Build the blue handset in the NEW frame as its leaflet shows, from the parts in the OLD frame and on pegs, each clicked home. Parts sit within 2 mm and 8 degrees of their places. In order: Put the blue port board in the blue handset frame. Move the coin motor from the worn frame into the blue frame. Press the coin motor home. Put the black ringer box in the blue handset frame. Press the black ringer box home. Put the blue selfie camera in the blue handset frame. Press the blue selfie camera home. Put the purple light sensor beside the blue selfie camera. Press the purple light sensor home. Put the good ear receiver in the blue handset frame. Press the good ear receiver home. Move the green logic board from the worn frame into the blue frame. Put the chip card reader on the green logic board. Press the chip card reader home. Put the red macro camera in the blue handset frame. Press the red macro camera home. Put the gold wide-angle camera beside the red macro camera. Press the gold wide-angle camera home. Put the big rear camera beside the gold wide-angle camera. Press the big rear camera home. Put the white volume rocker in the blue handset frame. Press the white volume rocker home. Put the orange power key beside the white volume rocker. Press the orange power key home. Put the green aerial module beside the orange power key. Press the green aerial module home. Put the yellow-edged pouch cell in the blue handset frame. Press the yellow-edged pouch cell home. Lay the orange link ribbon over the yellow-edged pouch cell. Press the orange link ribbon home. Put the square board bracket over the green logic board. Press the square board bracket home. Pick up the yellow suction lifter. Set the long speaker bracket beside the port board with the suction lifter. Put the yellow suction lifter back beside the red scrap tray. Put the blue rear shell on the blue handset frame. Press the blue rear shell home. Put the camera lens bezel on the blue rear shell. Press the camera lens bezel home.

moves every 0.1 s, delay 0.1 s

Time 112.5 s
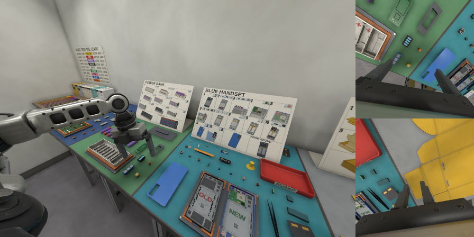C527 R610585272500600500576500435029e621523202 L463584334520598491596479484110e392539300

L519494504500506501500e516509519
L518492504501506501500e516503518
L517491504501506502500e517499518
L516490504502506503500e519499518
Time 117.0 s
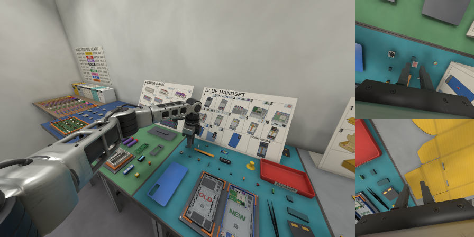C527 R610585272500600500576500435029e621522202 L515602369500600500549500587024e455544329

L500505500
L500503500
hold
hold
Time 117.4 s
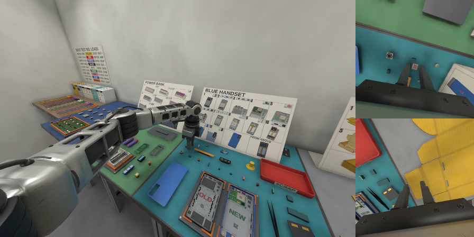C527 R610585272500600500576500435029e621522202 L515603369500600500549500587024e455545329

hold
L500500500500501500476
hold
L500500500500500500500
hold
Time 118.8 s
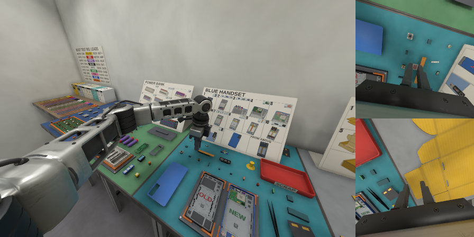C527 R610585272500600500576500435029e621522202 L524593350500600501549499587013e456541329

L526500449500501500500e517500498
L526500448e523501497
L526501448e526502496
L525503450499501500500e528503495
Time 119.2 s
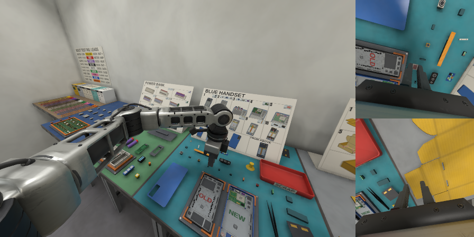C527 R610586273500600500576500435029e621523202 L534594331500600501550499586013e462542328

L524503453e527502494
L519505461
L513508473
L507510485
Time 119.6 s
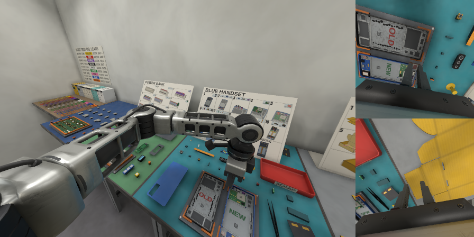C527 R610585272500600500576500435029e620522202 L544595310500600500551500586013e474543325

L503509494
L501507499
L500505500
L500503500
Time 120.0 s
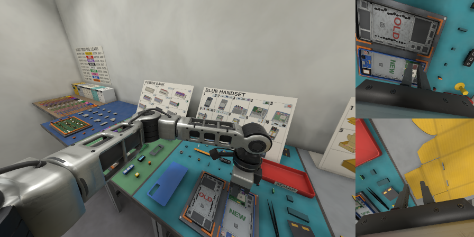C527 R610585272500600500576500435029e621522202 L545598307500600500551500586013e476544325

hold
hold
hold
L501499500500501500500
L501499500500502500500
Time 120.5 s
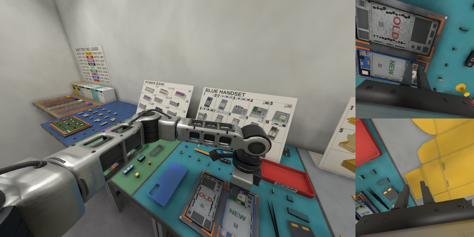C527 R610585272500600500576500435029e621522202 L545599307500600500551500586013e476545325

L501500499
hold
hold
L500500500
L500500500500500500510
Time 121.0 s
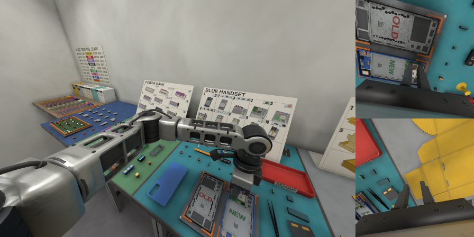C527 R610585272500600500576500435029e621522202 L546599307500600500553500585013e476545324

L500500500500500500506
hold
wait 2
L500499500
L499498499
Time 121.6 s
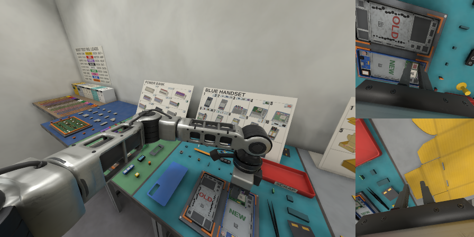C527 R610585272500600500576500435029e621522202 L546599307500600500553500585019e476545324

L497498494500499500500
L495500489
L496502491500499500500
L498503496
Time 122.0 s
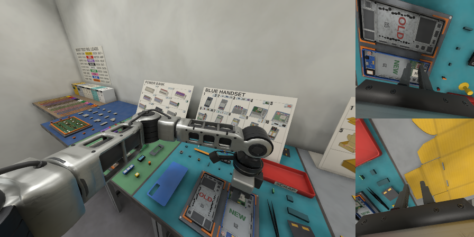C527 R610585272500600500576500435029e621522202 L544598304500600500552500586019e475545325

L500504500
L500505500
L500504500
hold
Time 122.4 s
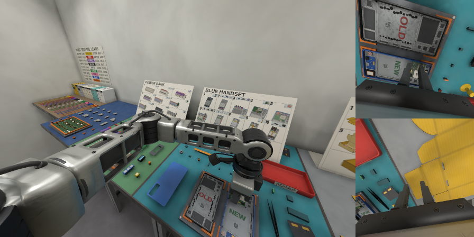C527 R610585272500600500576500435029e621522202 L544599304500600500551500586019e475545325

hold
L500497500
L501491501
L510486505
L521486510
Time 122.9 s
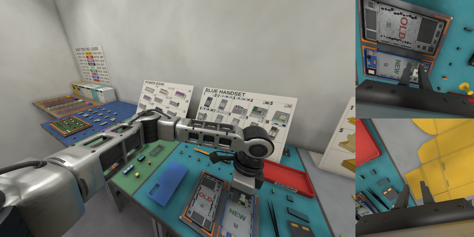C527 R610585272500600500576500435029e621522202 L546596304500600500551500586019e477544324

L537490517
L549494522500499500500
L549498522
L542502520
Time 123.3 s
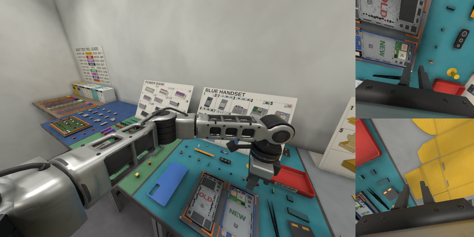C527 R610585272500600500576500435029e620522202 L564593312499600499551501586019e492541317

L527506514
L514509507
L505507503
hold
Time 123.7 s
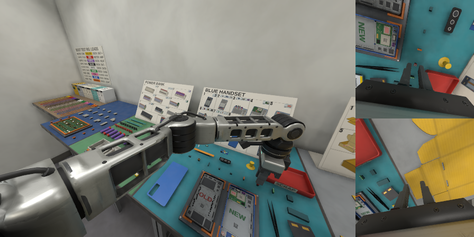C527 R610585272500600500576500435029e621522202 L571596316500600499551501586019e500542311

hold
hold
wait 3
L501507501
L501513501500501500500e502504498
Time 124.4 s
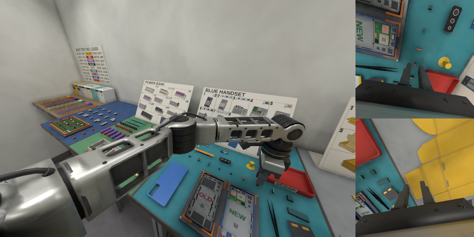C527 R610585272500600500576500435029e621522202 L571596316500600500551500586019e499542311

L500513500e502503499
L500508499
hold
L500501500
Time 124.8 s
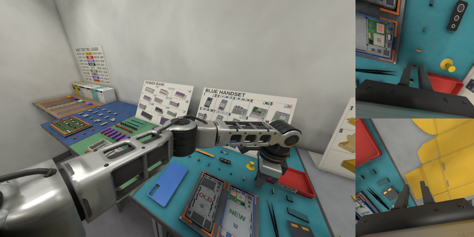C527 R610585272500600500576500435029e621522202 L572601316500600500551500586019e500544311

hold
hold
L500500500500500500481
hold
hold
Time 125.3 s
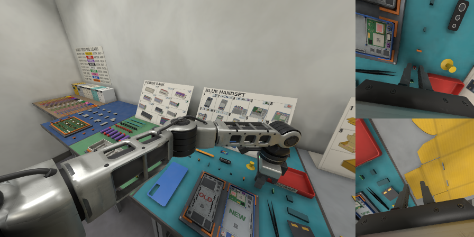C527 R610585272500600500576500435029e621522202 L572601316500600500551500586007e500544311

hold
L500496500
L500489500
L497484497
L491484491
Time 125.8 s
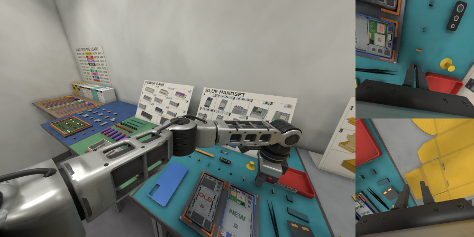C527 R610585272500600500576500435029e621522202 L571598316500600500551500586007e499542311

L483488483
L475493474
L470497469e476501516
L469501469e477500514
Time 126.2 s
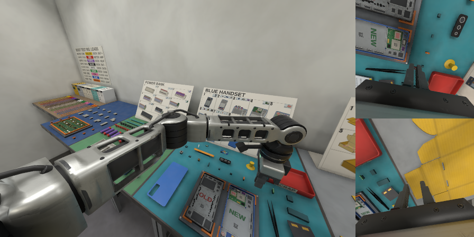C527 R610585272500600500576500435029e621522202 L563594308501600500551499586007e490542318

L474505474e484503509
L482510482
L490511490
L496510496
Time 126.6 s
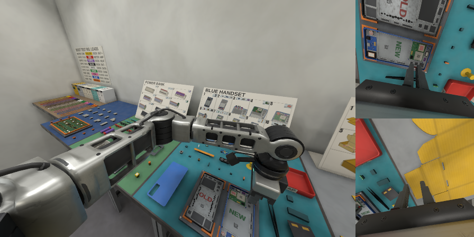C527 R610585272500600500576500435029e621522202 L554596299500600500551500586007e485543321

L499507499
L500505500
L500503500
hold
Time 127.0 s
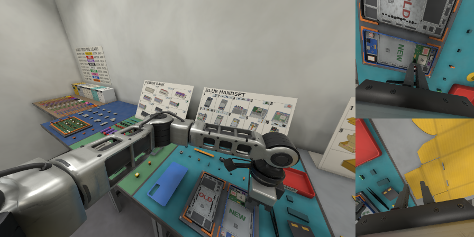C527 R610585272500600500576500435029e621522202 L553599298500600500551500586007e485545321

hold
hold
L500500500501500500510
L500500500501500500508
L500500500500500500500
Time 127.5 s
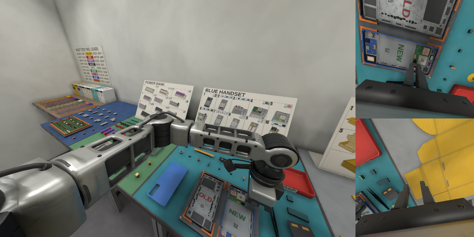C527 R610585272500600500576500435029e621522202 L553599298500600500551500586017e485545321

hold
L501499500
L501498500
L498498497e500507499
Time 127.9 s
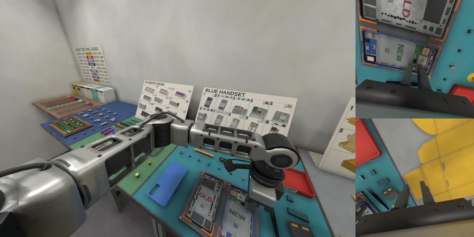C527 R610585272500600500576500435029e621522202 L553599298500600500551500586015e485545321

L495499491e499529495
L495501491e499537492
L497502495e500525493
L499503499
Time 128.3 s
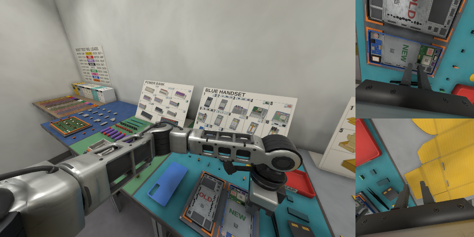C527 R610585272500600500576500435029e621522202 L552599295500600500551500586015e484556318

L500505500
L500505500
hold
hold
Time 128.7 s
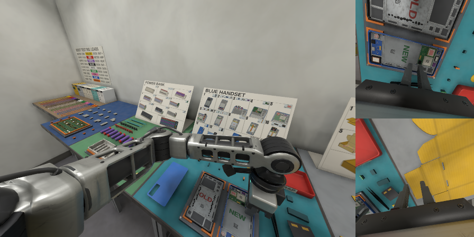C527 R610585272500600500576500435029e621523202 L552599295500600500551499586015e484557318

hold
L500499500
L499493502
L494489510
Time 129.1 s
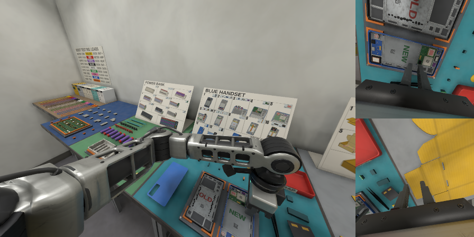C527 R610586272500600500576500435029e621522202 L552599295500600500551500586015e484556318

L488488521
L479490537
L472493549
L468496555
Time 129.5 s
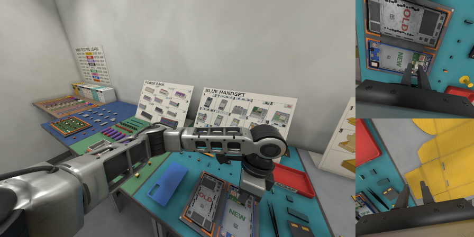C527 R610585272500600500576500435029e620522202 L545594307500600500551500586015e474554323

L468498556
L468499556e465492509
L469501555500499500500e469490507
L472502549e475494504
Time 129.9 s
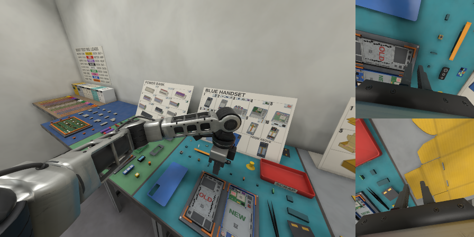C527 R610585272500600500576500435029e621522202 L533593327500600500551500586015e462552327

L476504541
L484507527
L492508514
L497505505
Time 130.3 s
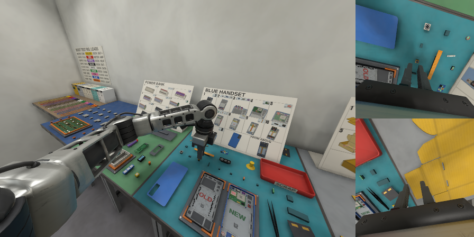C527 R610585272500600500576500435029e621522202 L523595345500600500551500586015e453551328

hold
L500500500
hold
hold
L500506500500501500505
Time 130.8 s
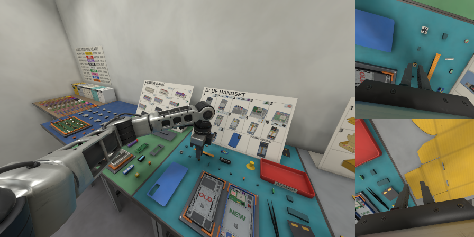C527 R610585272500600500576500435029e621522202 L522596346500600500551500586015e453551328

L500512500500502500500
L500513500
L500508500
hold
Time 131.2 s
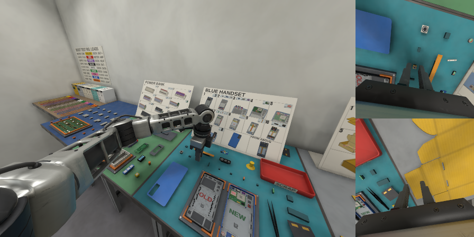C527 R610585272500600500576500435029e621522202 L522600346500600500552500585020e453553327

L500501501
hold
hold
L500500500500500500480
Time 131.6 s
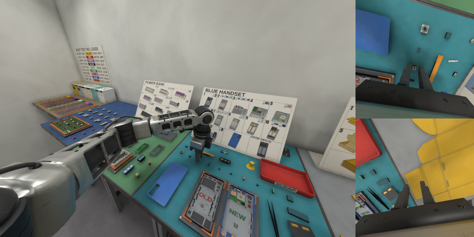C527 R610585272500600500576500435029e621522202 L522601346500600500552500585020e453553327

hold
hold
hold
L500499500
L500492500
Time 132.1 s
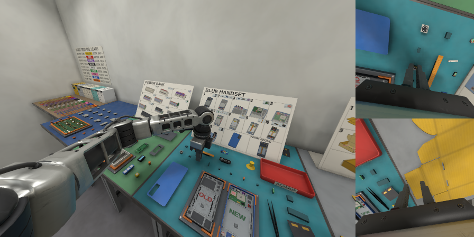C527 R610585272500600500576500435029e621522202 L522601346500600500552500585009e453553327

L501486498
L506485492
L512488482
L522491469
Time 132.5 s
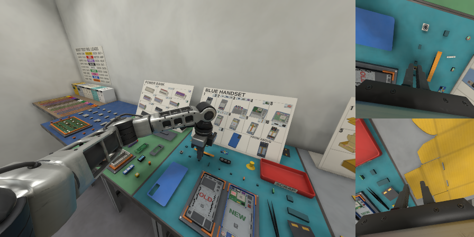C527 R610585272500600500576500435029e621522202 L525595343500600500552500585009e455551327

L530493459
L533496455e531500496
L533498454e534500494
L533500454e535500492
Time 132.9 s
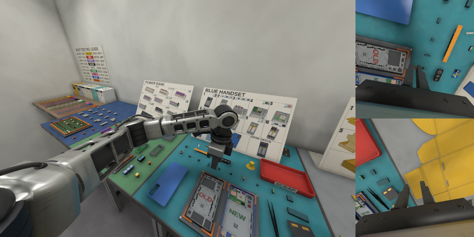C527 R610585272500600500576500435029e621522202 L538593325500600500552500585009e467551326

L533502454
L532503456500499500500
L529505460
L522507470
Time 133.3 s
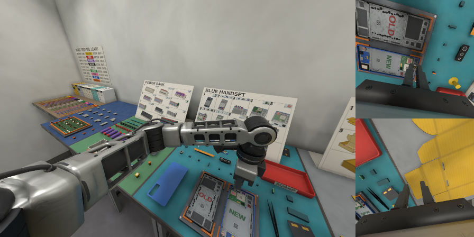C527 R610585272500600500576500435029e621522202 L551595306499600500551500586009e482553320

L514508481
L506509491
L502508497
L500506500
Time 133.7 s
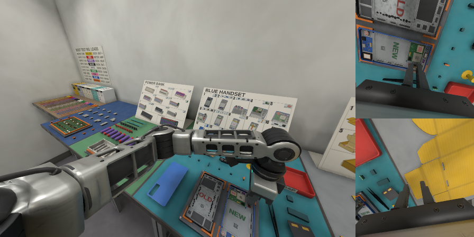C527 R610585272500600500576500435029e621522202 L555598301500600500551500586009e486554318

L500504501
hold
hold
hold
